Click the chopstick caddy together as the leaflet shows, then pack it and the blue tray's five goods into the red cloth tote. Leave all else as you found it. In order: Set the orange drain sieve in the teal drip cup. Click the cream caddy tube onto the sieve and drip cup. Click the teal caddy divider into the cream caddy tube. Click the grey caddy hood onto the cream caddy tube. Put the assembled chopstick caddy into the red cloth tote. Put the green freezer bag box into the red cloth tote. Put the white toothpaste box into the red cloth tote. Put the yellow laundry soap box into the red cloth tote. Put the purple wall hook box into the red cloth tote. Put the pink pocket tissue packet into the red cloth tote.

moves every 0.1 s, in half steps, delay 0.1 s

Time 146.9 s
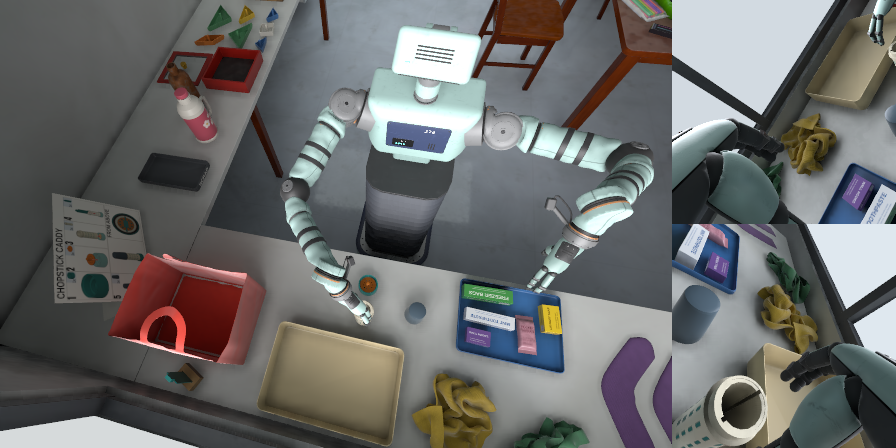C565 R498750294500600500565500424072t512497605i518582605m503581605e453711377 L608697306500600500552500585081t513510603i518411604m503411605e672680371

R523528508
R514530507
R507530505
R501526504
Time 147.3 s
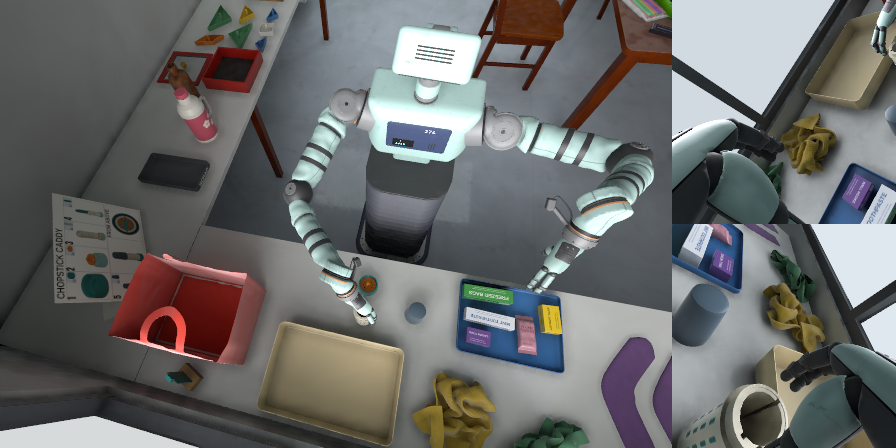C565 R503757294500600500564500424072t512497605i518582605m503581605e455715377 L608697306500600500552500585081t513510603i518411604m503410605e672680371

R499512504
hold
R499498502
hold
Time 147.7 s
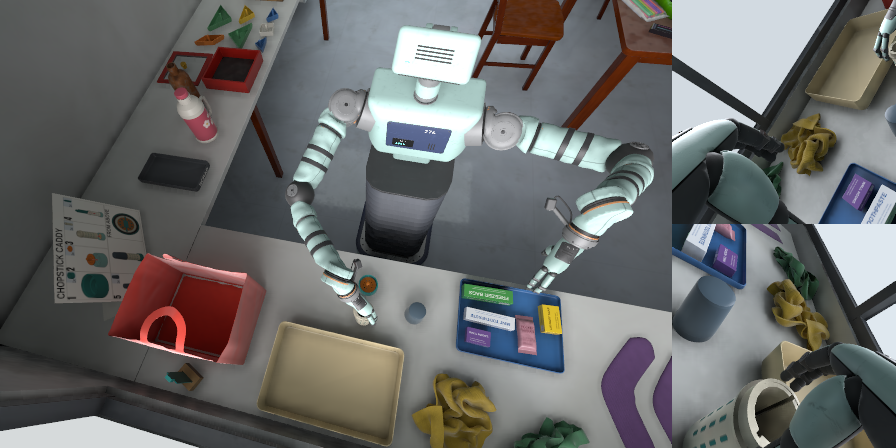C565 R503761295500600500564500424072t512497605i518582605m503581605e456717378 L608697306500600500552500585081t513510603i518411604m503410605e672680371

Rt501506500i500495500m500494500
Rt503517500i500486501m500488500
Rt503524501i501488501m499491502
Rt502523500i502486500m500486498
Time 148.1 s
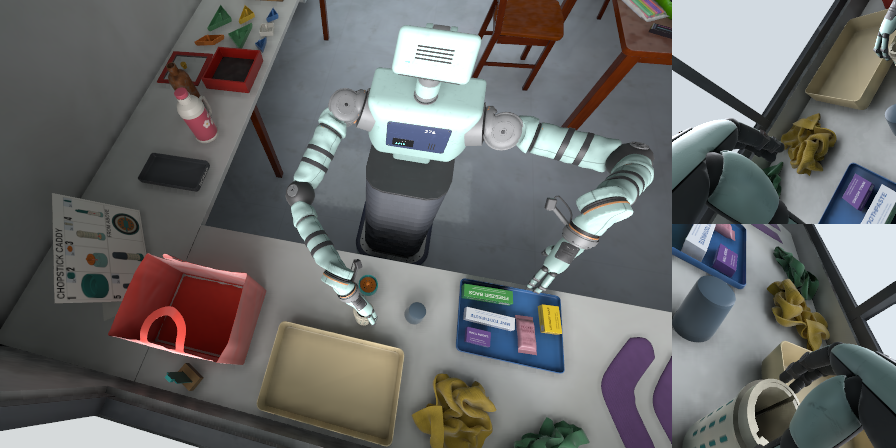C565 R503761295500600500564500424062t513502605i518577606m503576605e456717378 L608697306500600500552500585081t513510603i518411604m503410605e672680371

Rt501522499i502486500m500487498
Rt500522498i503486499
Rt498522498i502486499
Rt499523498i502486499
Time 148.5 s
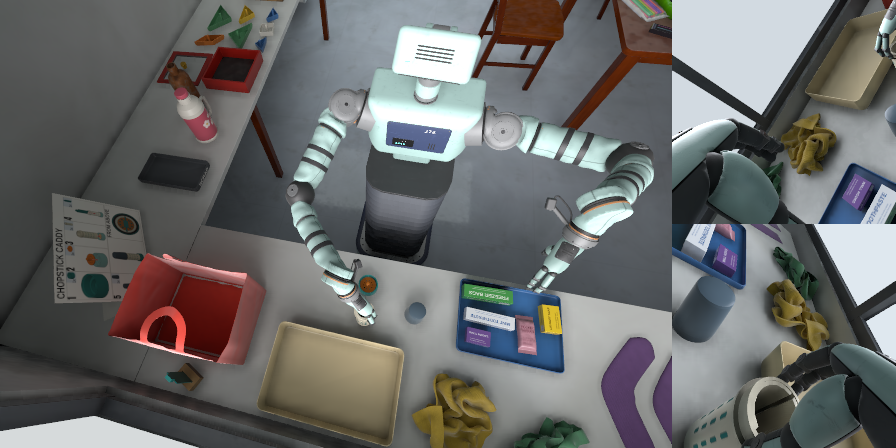C565 R503761295500600500564500424051t515508606i521571606m503572606e456717378 L608697306500600500552500585081t513510603i518411604m503411605e672680371

Ri500486499
Rt501524498i499487499
hold
hold
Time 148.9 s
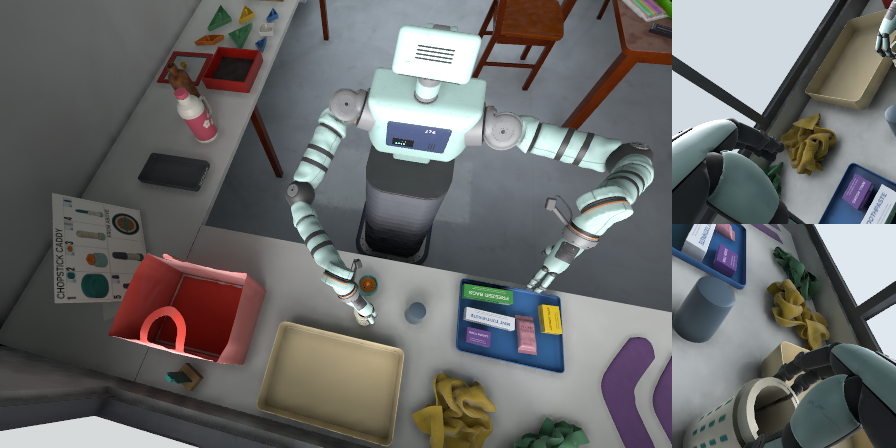C565 R503761295500600500564500424051t513507606i523569606m503572606e456717378 L608697306500600500552500585081t513510603i518411604m503411605e672680371

R497472503
R499446504
R501430504
R504422508500502500500
